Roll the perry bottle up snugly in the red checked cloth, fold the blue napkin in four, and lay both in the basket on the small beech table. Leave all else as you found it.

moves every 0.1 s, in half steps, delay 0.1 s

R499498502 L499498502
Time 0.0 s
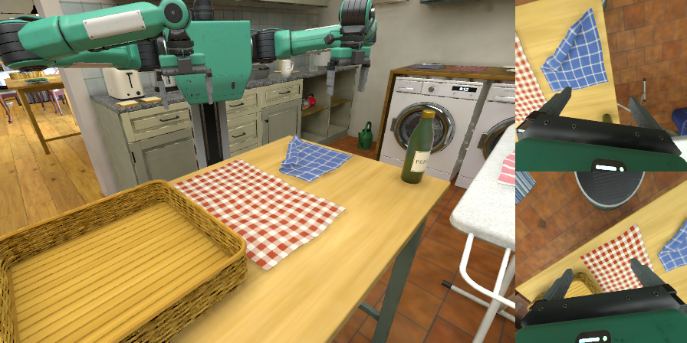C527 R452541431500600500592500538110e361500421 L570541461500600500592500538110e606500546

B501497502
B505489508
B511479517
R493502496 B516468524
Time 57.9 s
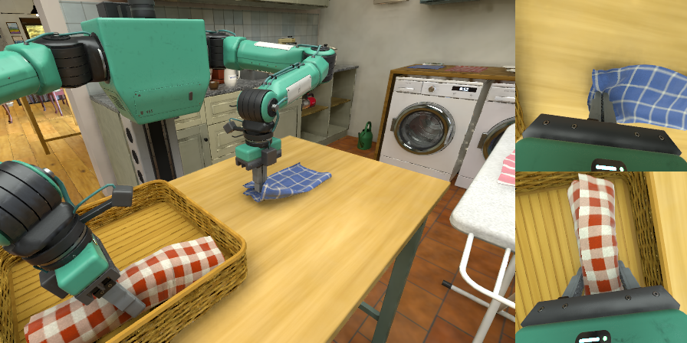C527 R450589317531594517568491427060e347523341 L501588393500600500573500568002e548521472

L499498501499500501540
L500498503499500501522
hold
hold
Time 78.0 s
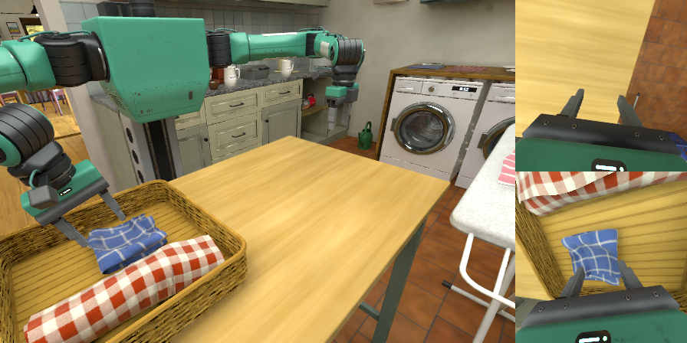C527 R426581347517597516429523434065e322517350 L564566450500600500573500568064e560507543

R524522511473500527500
R512534510485500516500
R503540506494500505500
R497542503e511510498
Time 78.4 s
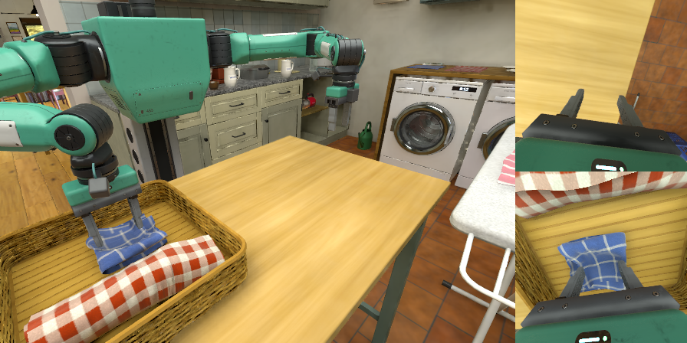C527 R430588349500600500427500432065e338521343 L564566450500600500573500568064e560507543

R497536500
R499520501
hold
R499500501
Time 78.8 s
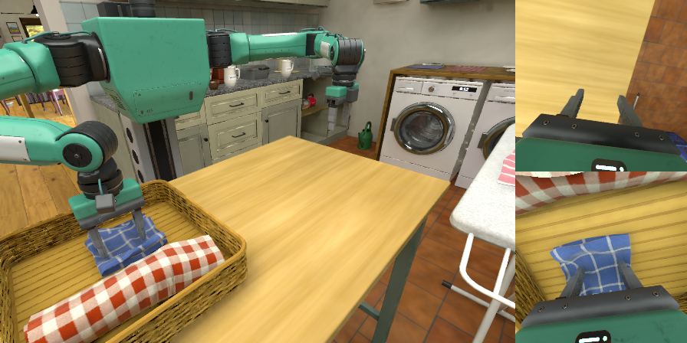C527 R430593349500600500427500432065e339522343 L564566451500600500573500568064e560507543

hold
R500498503
R508486509
R514470515
R508440509
R497414500
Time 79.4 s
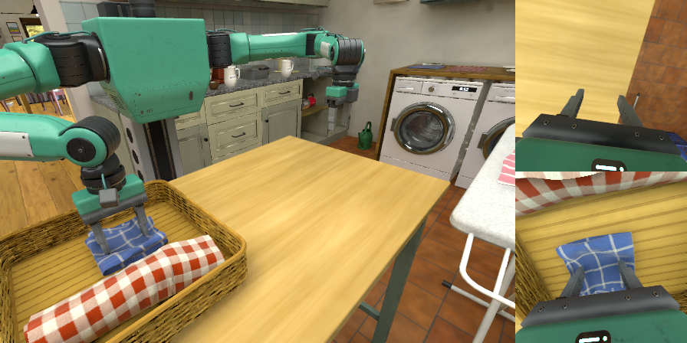C527 R432590351500600500427500432065e340521343 L564566450500600500573500568064e560508543

R489402494
R486400491
R486402488e493464501
R488408490e497462500
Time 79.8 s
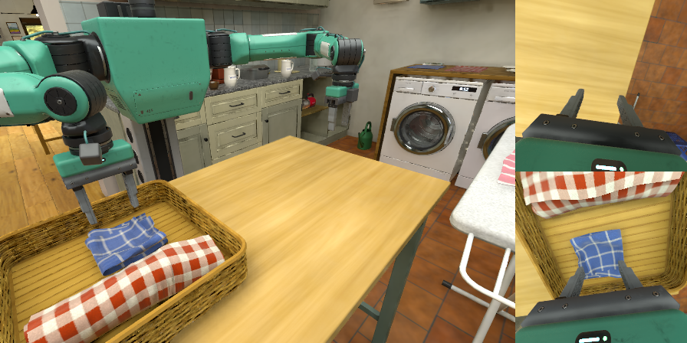C527 R431570350500600500427500432065e337515343 L564566451500600500573500568064e560508543

R490426493e500474500
R493448495
R496474498
hold
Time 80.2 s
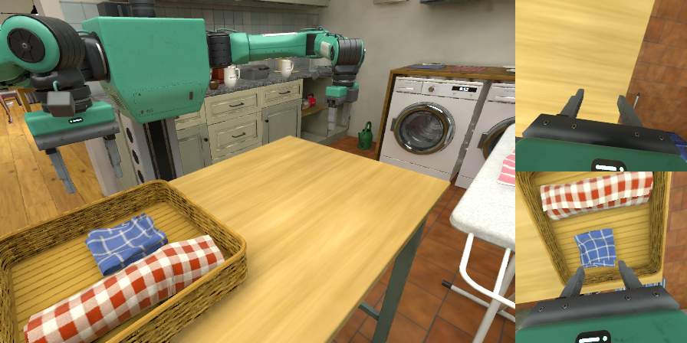C527 R429553347500600500427500432065e336509343 L564566450500600500573500568064e560507543

hold
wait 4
R497500500
hold
hold
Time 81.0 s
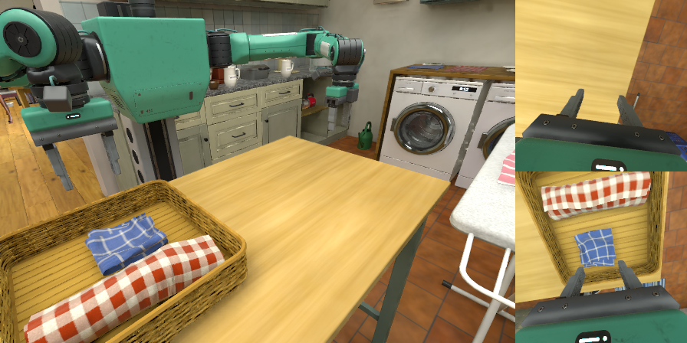C527 R428553347500600500427500432065e336509343 L564566450500600500573500568064e560507543

hold
hold
hold
hold
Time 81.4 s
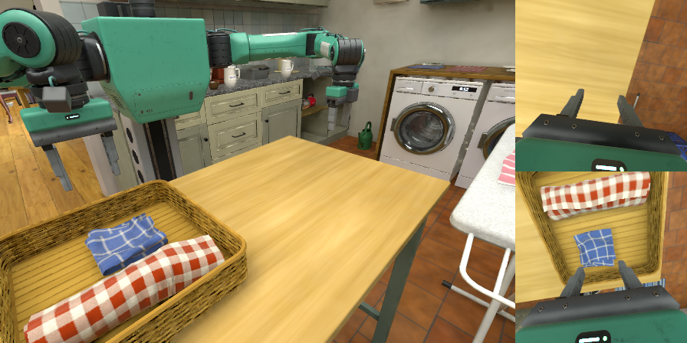C527 R428553347500600500427500432065e336509343 L564566450500600500573500568064e560507543

hold
hold
hold
hold
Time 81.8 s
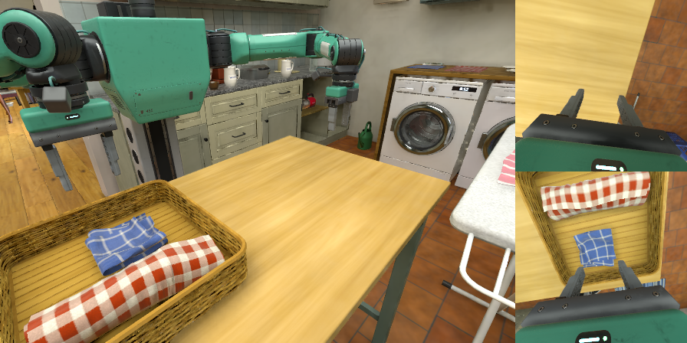C527 R428553347500600500427500432065e336509343 L564566450500600500573500568064e560507543

done
